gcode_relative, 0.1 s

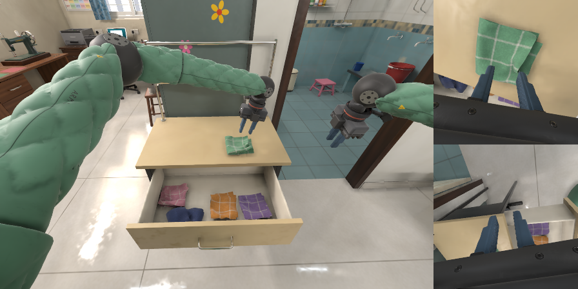R 645 -420 972, 20 1 -98, -98 -3 -20, 25. L 822 -138 894, -1 23 -97, 5 -97 -23, 36. Base. Head 0 39. Camera 149 -6 1365, 77 0 -64, 0 -100 0

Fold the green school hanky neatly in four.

T2 G91 G1 X0.3 Y14.2 Z-1.0 A-2.2 B0.0 C-0.1 S38.7
